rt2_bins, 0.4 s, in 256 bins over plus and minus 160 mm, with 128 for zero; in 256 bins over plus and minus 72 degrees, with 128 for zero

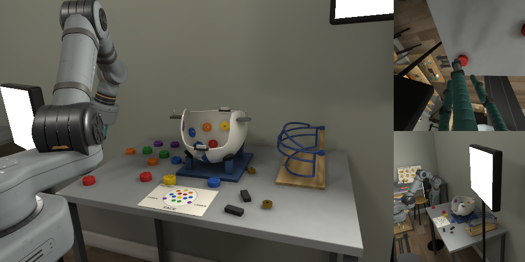R 507 219 94, -19 35 -92, 47 -79 -40, 61. Base. Camera -196 -488 437, 88 38 -29, 38 -92 -7

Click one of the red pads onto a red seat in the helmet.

0 123 137 110 129 130 127 133 128 128 128
